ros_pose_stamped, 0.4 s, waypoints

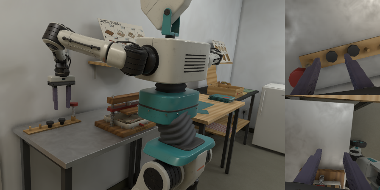R 323 -355 237, 0 0 -100, -100 4 0, 50. L 558 241 112, -1 0 -100, 6 100 0, 56. Base. Camera -505 806 450, 65 -73 -21, -74 -67 7
right_pose: {position: {x: 0.3227, y: -0.3546, z: 0.2373}, orientation: {x: 0.694, y: -0.720, z: -0.001, w: 0.000}}
right_gripper: {position: 0.0504}
left_pose: {position: {x: 0.5585, y: 0.2410, z: 0.1118}, orientation: {x: -0.030, y: -1.000, z: 0.001, w: 0.004}}
left_gripper: {position: 0.0559}
base: {forward: 0.0000, left: 0.0000, turn_left: 0.000}

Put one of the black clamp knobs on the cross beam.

right_pose: {position: {x: 0.3220, y: -0.3547, z: 0.2374}, orientation: {x: 0.694, y: -0.720, z: -0.002, w: 0.000}}
left_pose: {position: {x: 0.5703, y: 0.2350, z: 0.1038}, orientation: {x: -0.033, y: -0.999, z: 0.000, w: -0.002}}
